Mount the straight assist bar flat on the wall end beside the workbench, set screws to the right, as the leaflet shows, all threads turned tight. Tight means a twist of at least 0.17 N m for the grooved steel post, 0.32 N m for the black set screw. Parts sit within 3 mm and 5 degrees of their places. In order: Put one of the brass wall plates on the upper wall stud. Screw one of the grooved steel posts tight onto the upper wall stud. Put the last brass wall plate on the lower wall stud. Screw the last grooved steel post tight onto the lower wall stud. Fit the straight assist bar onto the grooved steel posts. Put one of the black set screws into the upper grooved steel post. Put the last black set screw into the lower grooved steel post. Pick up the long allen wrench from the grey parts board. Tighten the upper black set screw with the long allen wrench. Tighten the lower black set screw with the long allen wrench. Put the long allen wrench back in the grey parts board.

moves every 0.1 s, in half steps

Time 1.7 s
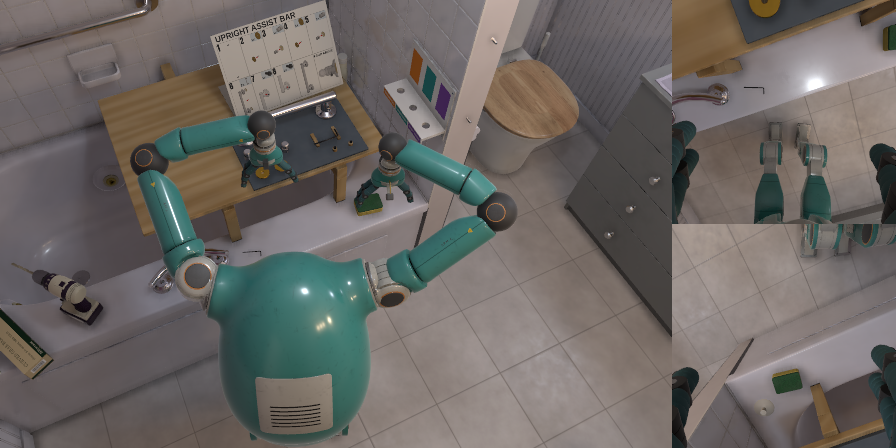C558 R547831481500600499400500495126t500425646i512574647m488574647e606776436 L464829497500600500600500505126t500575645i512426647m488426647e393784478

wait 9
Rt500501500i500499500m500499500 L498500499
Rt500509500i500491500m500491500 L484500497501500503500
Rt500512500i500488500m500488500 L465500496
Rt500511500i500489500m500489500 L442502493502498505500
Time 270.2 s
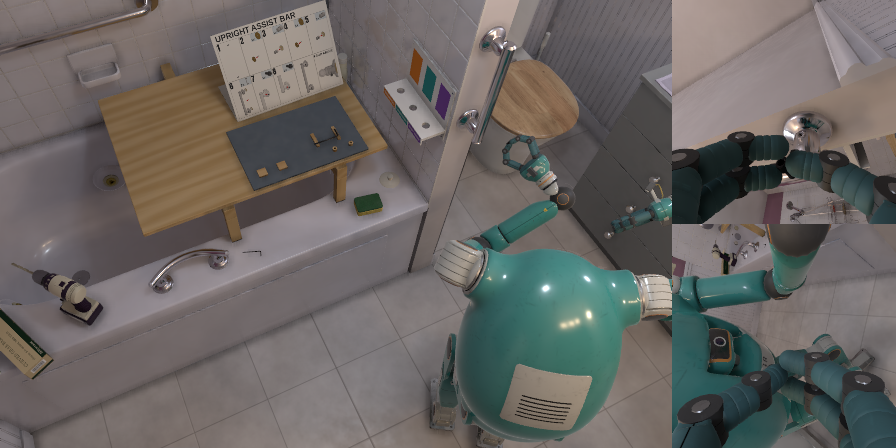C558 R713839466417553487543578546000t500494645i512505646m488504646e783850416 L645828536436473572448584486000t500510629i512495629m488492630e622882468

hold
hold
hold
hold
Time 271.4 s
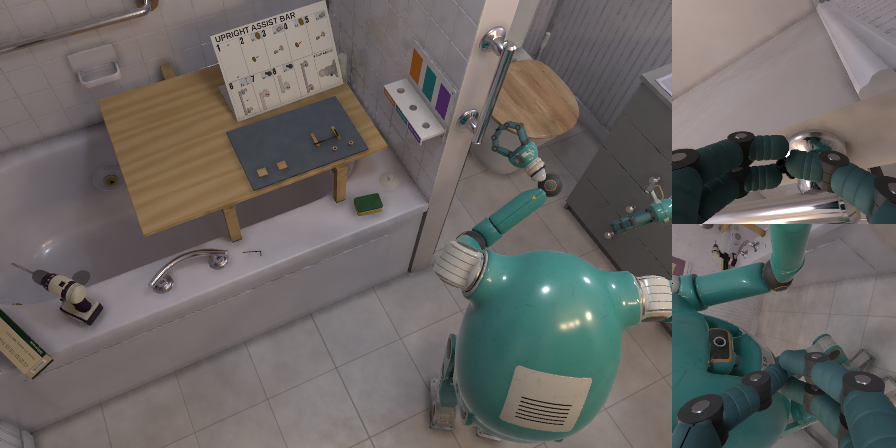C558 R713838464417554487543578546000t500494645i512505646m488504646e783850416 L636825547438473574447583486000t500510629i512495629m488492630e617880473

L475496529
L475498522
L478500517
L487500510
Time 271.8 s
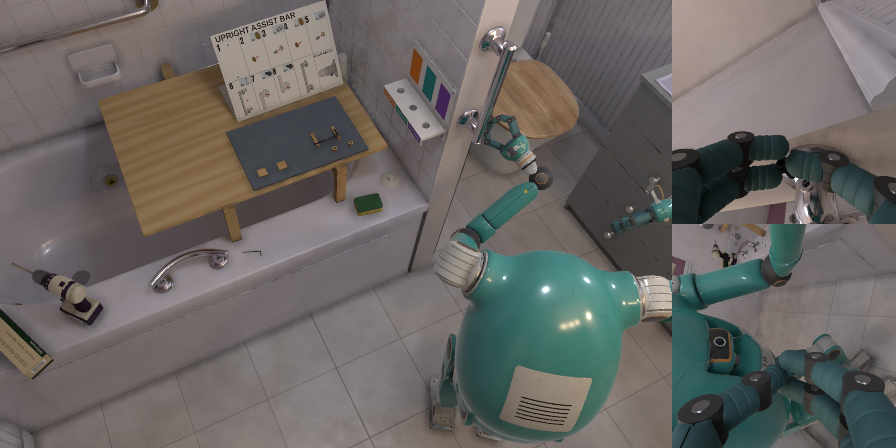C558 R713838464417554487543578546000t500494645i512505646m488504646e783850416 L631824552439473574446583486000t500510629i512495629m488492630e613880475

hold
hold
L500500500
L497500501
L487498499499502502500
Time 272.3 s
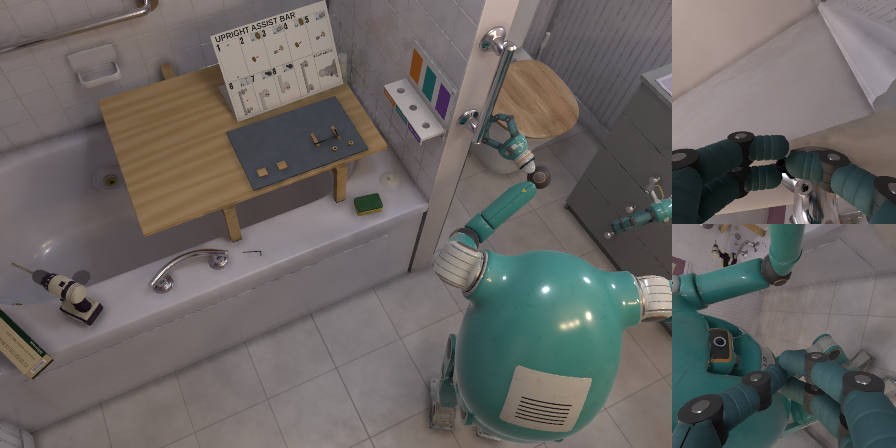C558 R713838464417554487543578546000t500494645i512505646m488504646e783850416 L630824553439473574446583487000t500510629i512495629m488492630e613880475

L476498496497504503500
L476498494
L484498496499502502500
L493500497
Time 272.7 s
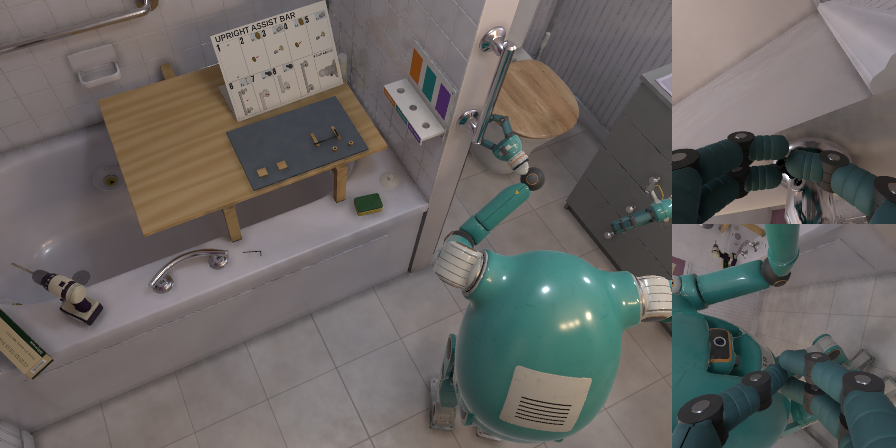C558 R713838464417554487543578546000t500494645i512505646m488504646e783850416 L626824552441473576445582486000t500510629i512495629m488492630e609882474

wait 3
L500500500
L498500499
L496500498
L494500498
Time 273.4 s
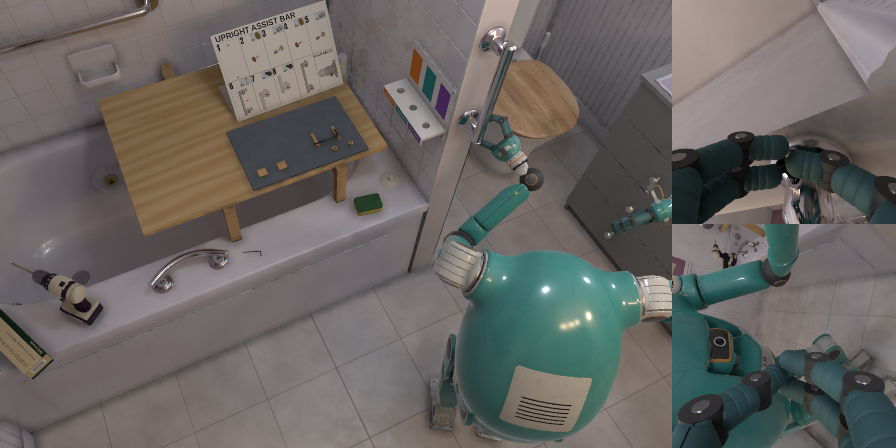C558 R713838464417554487543578546000t500494645i512505646m488504646e783850416 L625824552441473576445582486000t500510629i512495629m488492630e608883474

L494500498
L496500498t500498500m500505497
L496500498
L496500498
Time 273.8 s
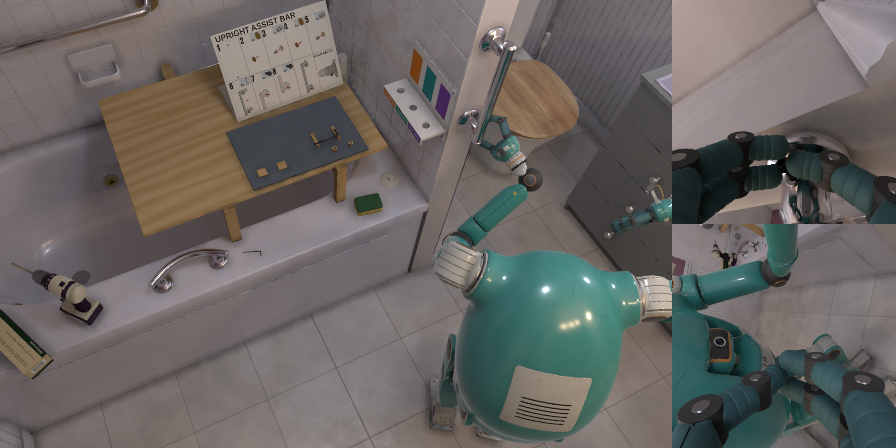C558 R713838464417554487543578546000t500494645i512505646m488504646e783850416 L624824551441473576445582486000t500510630i512495629m488492630e608883474

L494500498
hold
L496500498
L494500498
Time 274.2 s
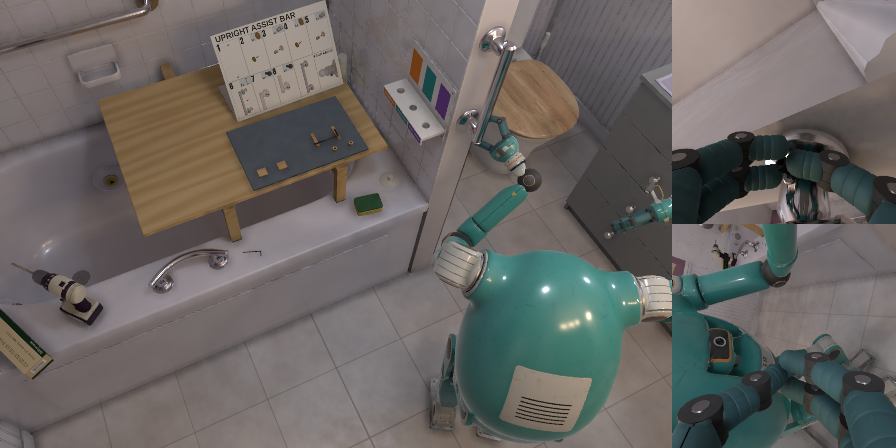C558 R713838464417554487543578546000t500494645i512505646m488504646e783850416 L624824551441473576445582486000t500510630i512495629m488492630e607884473

L494500498
L502500501
Lt500497498i500502500m500501501
Lm500500501
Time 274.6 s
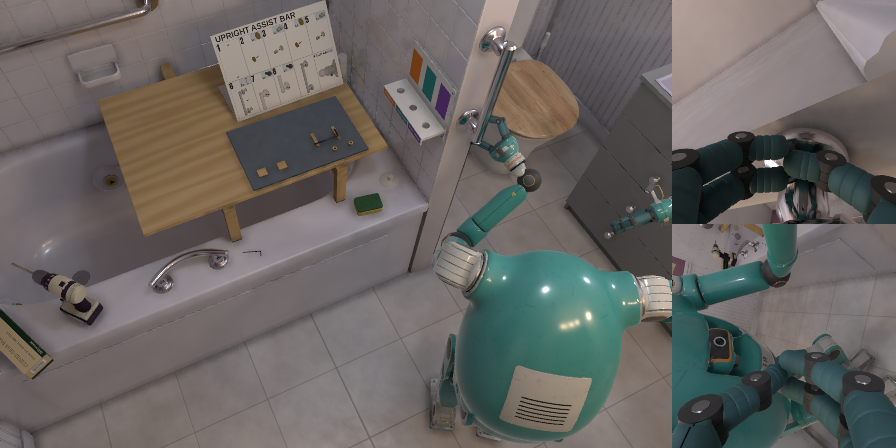C558 R713838464417554487543578546000t500494645i512505646m488504646e783850416 L623824551441473576445582486000t500508630i512495629m488496628e607884473

Lm500500501
Lt500498499m500501500
hold
Li500501500
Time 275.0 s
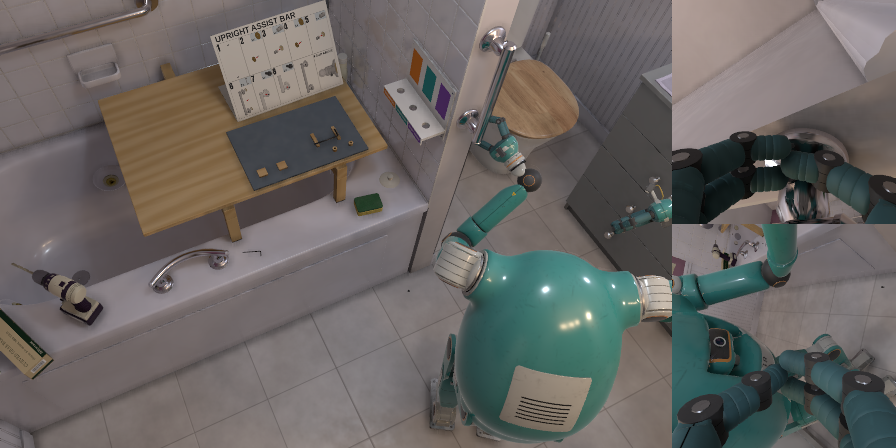C558 R713838464417554487543578546000t500494645i512505646m488504646e783850416 L623824551441473576445582486000t500507628i512496630m488496629e607884473

Lm500501500
Lt500499500m500500501
hold
hold
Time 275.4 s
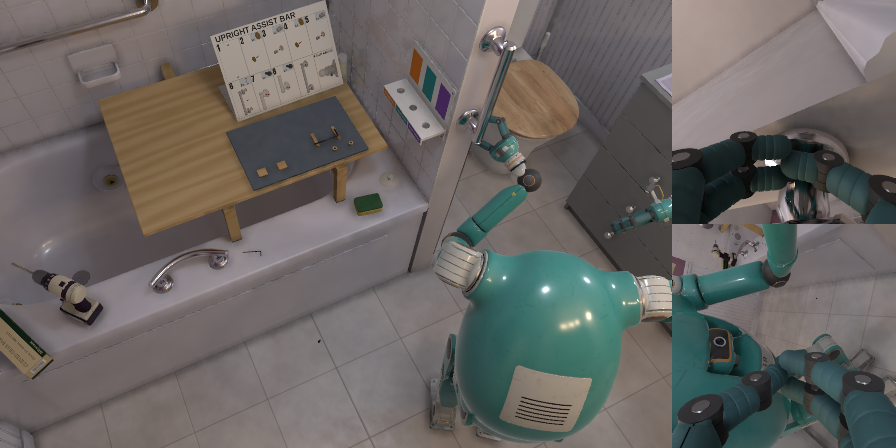C558 R713838464417554487543578546000t500494645i512505646m488504646e783850416 L623824551441473576445582486000t500507629i512496630m488496630e607884473

Lm500501500
hold
hold
hold
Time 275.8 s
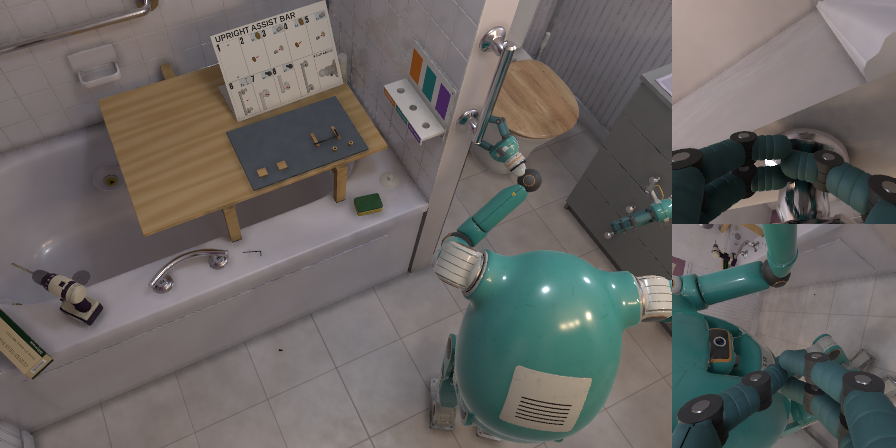C558 R713838464417554487543578546000t500494645i512505646m488504646e783850416 L623824551441473576445582486000t500507629i512496630m488496630e607884473

hold
hold
hold
hold
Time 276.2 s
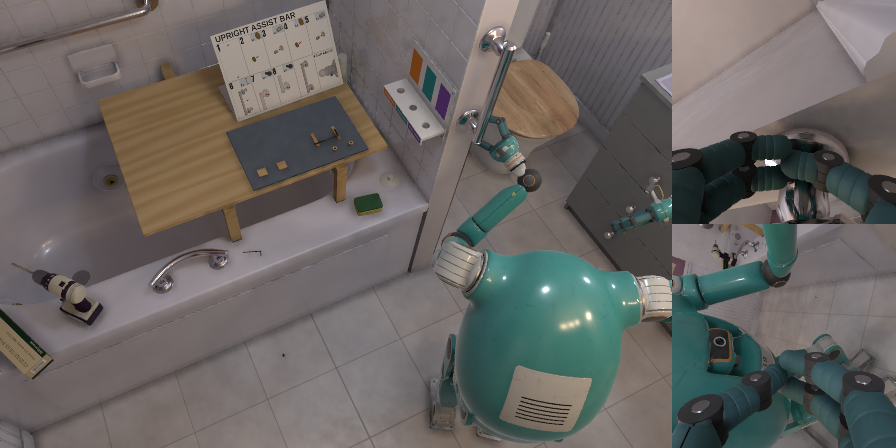C558 R713838464417554487543578546000t500494645i512505646m488504646e783850416 L623824551441473576445582486000t500507629i512496630m488496630e607884473

hold
hold
L515500500
L533500499
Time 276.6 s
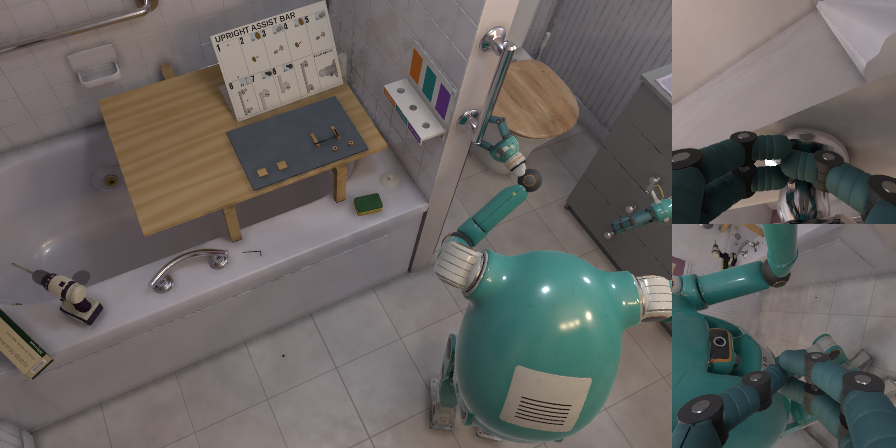C558 R713838464417554487543578546000t500494645i512505646m488504646e783850416 L624824551441473576445582486000t500507629i512496630m488496630e608883473

L541504491
L542508478
L544516458
L548524438
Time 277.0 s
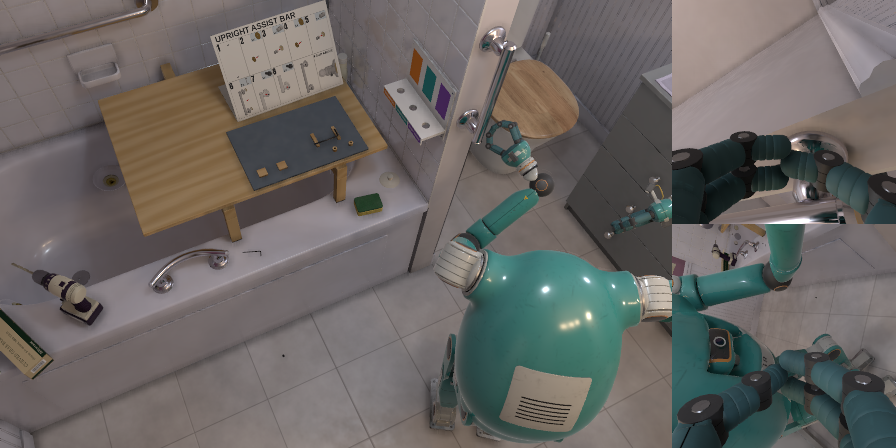C558 R713838464417554487543578546000t500494645i512505646m488504646e783850416 L633825548441473576445582487000t500507629i512496630m488496630e614883471

L553528427
L553528427
L547524435
L538520446
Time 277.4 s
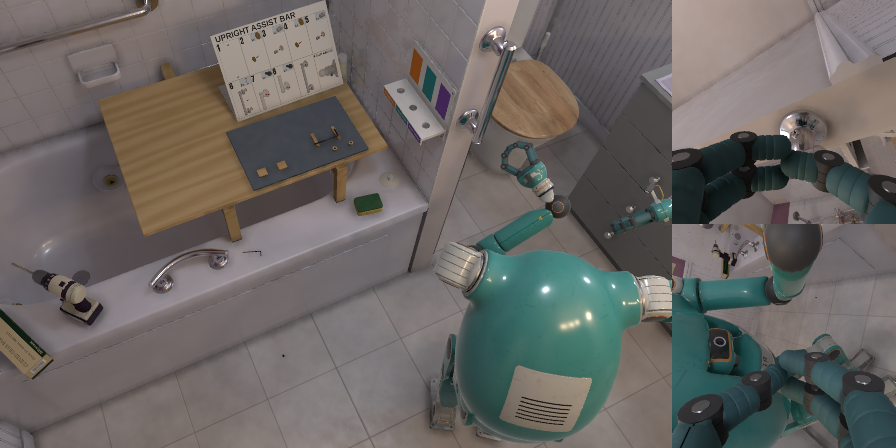C558 R713838464417554487543578546000t500494645i512505646m488504646e783850416 L645831531441473576445582486000t500507629i512496630m488496630e620886462

L528514460e511504485
L519510471
L510506487
hold
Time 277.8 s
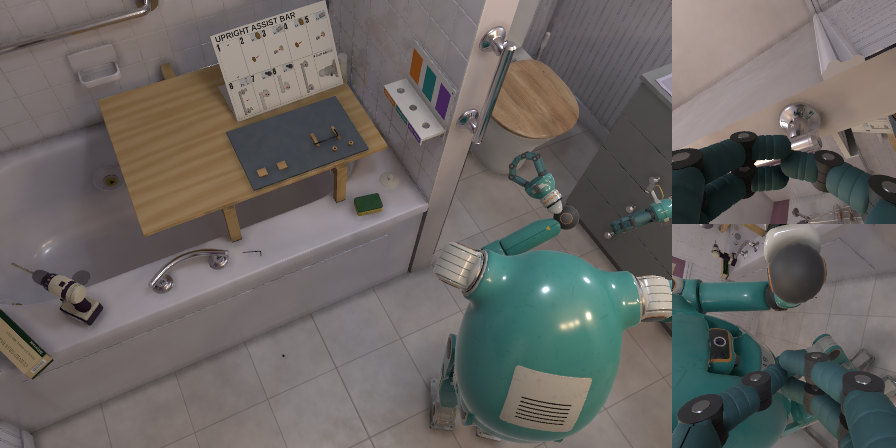C558 R713838464417554487543578546000t500494645i512505646m488504646e783850416 L649834524441473576445582486000t500507629i512496630m488496630e622887460

hold
L500500500
Li500501500
Lt500506506i500494506m500494506
Lt500526517i500471518m500471518
Lt500550519i500446519m500446519
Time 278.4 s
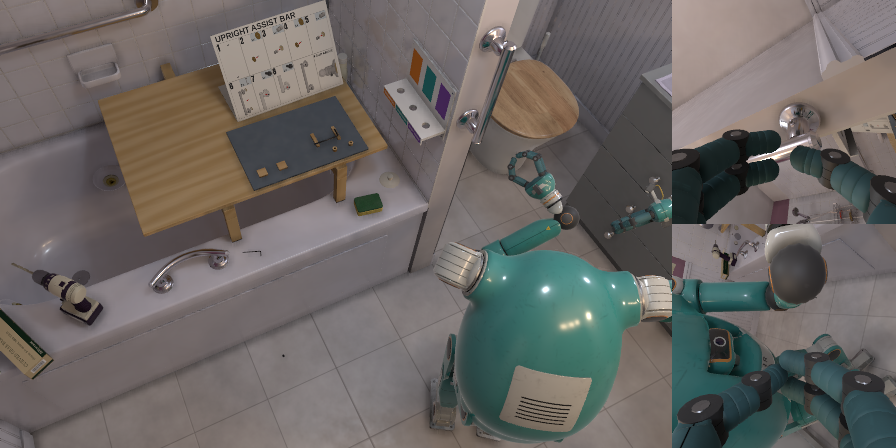C558 R713838464417554487543578546000t500494645i512505646m488504646e783850416 L649834524441473576445582486020t500520640i512482642m488482642e622887459

Lt500557511i500445512m500442511
Lt500546501i500456501m500460502
Li500475496m500480497
Lt500511497i500487497m500488497
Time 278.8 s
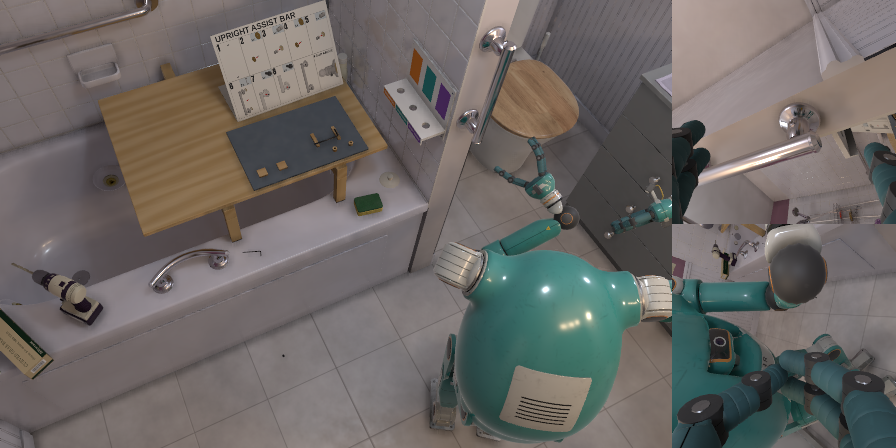C558 R713838464417554487543578546000t500494645i512505646m488504646e783850416 L649834524441473576445582486122t500572647i512432649m488434649e622887459

Li500494498
L498502499t500497499i500502499m500500498
L492516499500504500500t500488499i500511499m500510499
L483534499498508499500t500487500m500511500
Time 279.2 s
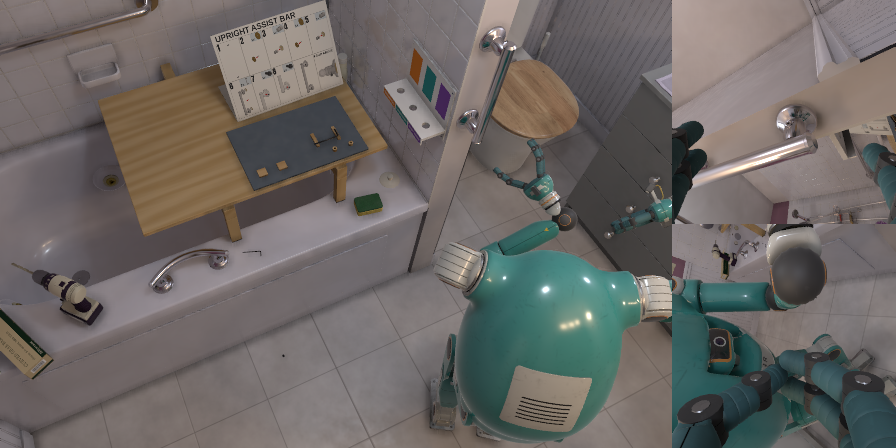C558 R713838464417554487543578546000t500494645i512505646m488504646e783850416 L648836524442473577444582487115t500567646i512434647m488435647e621888459

L470556498494514498500t500489500i500510500m500511500
L462576497491518496500t500493500i500511500m500511500
L457590493486522498500t500494500i500512500m500511500
L454596490481524499500t500495500i500511500m500511500e408538446
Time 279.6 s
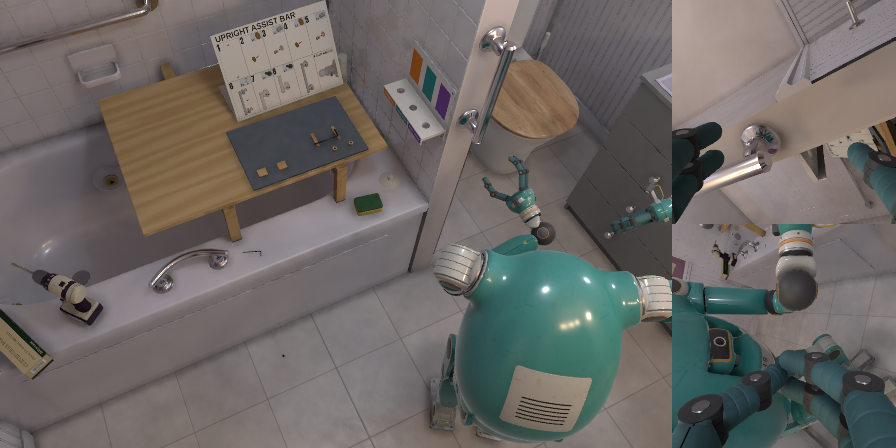C558 R713838464417554487543578546000t500494645i512505646m488504646e783850416 L640853523454481587444582488093t500557646i512447647m488447647e607896450

L453600489478524500500t500494500i500511500m500511500e404530445
L455600488477524499500t500493500i500512500m500511500e405522443
L457600484472524499500t500492500i500512500m500511500e407514443
L458600482470524500500t500492500i500512500m500512500e406504445
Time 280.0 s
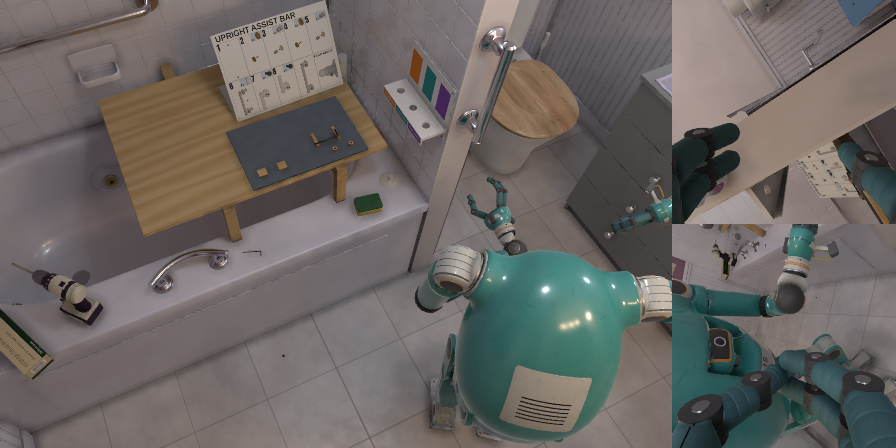C558 R713838464417554487543578546000t500494645i512505646m488504646e783850416 L631876521471498596442580484072t500549646i512460647m488460647e586901438

L457600484467526501500t500491500i500512500m500512500e405496447
L454598485464526502500t500491500i500512500m500512500e404488455
L452596486462526502500t500491500i500512500m500512500e402478465
L451596488461526499500t500489500i500512500m500513500e400468475
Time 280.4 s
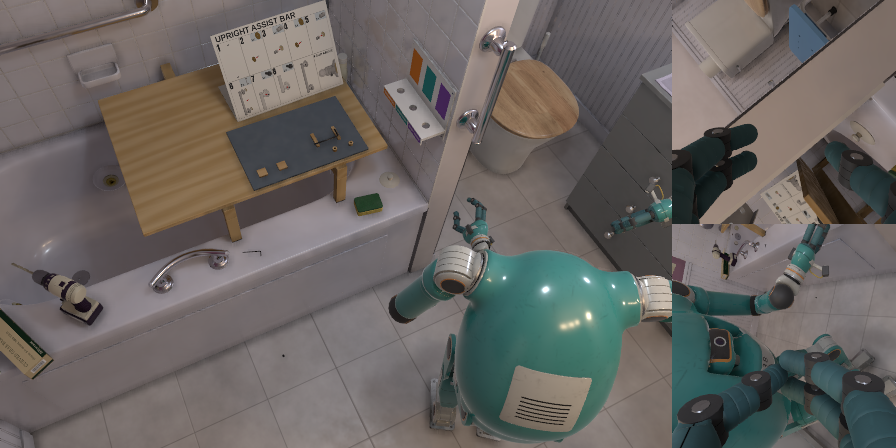C558 R713838464417554487543578546000t500494645i512505646m488504646e783850416 L622897517490524597437574475048t500539646i512474647m488474647e565899428

L456598486460526498500t500488500i500506500m500506500e407462485
L464600483457526499500t500488500i500506500m500506500e417460496
L473600478455522498500t500487500e433464504
L478600469452518500500t500498499i500504499m500504499e447466512
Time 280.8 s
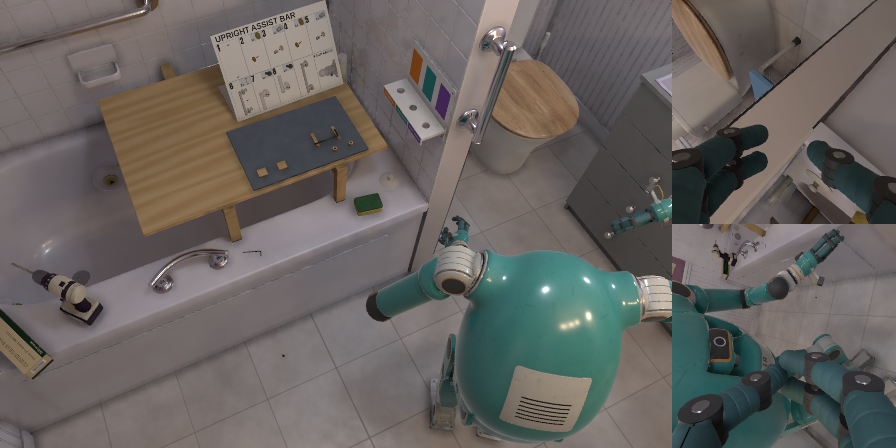C558 R713838464417554487543578546000t500494645i512505646m488504646e783850416 L615917514505549587433566466029t500526646i512480647m488480647e547891426

L481598464451516499500t500496498i500505498m500505498
L478596458450514501500t500498500i500501500m500501500
L474594452451510503500t500493499i500502499m500502499
L472588449450506505500t500493499i500502500m500502500
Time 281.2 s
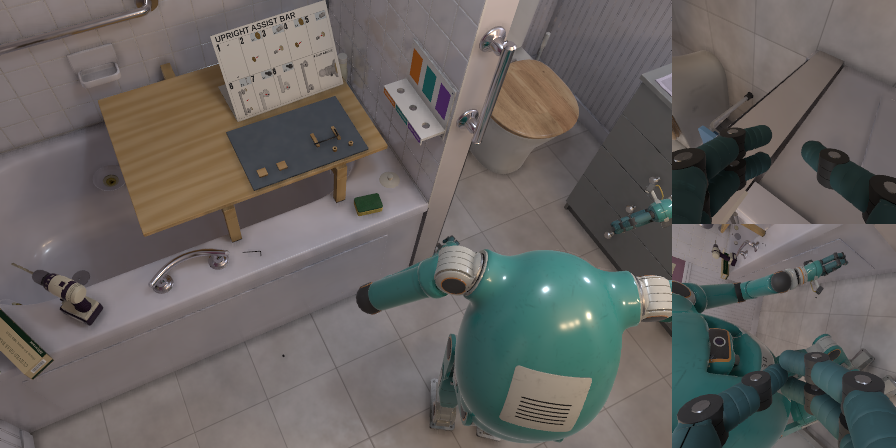C558 R713838464417554487543578546000t500494645i512505646m488504646e783850416 L610941503512579560428548450020t500521645i512483646m488483646e539885429

L464582446448504506500t500498500i500498500m500498500
L457578443447502508500
L452568443448498511500t500502501i500497501m500497501
L451556447450496511500
